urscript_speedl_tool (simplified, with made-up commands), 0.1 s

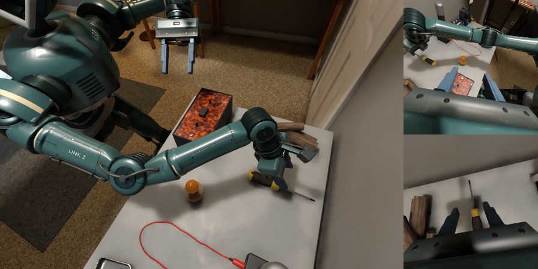R 171 534 211, 43 88 -20, -42 -1 -91, 55. L -102 329 437, -11 58 -81, -99 0 13, 58. Base. Camera 628, -9 82 56, 99 11 0

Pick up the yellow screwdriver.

right: speedl(in_tool([-0.098, 0.005, 0.094, 0.00, 0.00, 0.00]), a=5)
right: rq_move(126)
left: speedl(in_tool([0.000, 0.000, 0.000, 0.00, 0.00, 0.00]), a=5)
left: rq_move(120)
set_base([0.000, 0.000, 0.00])
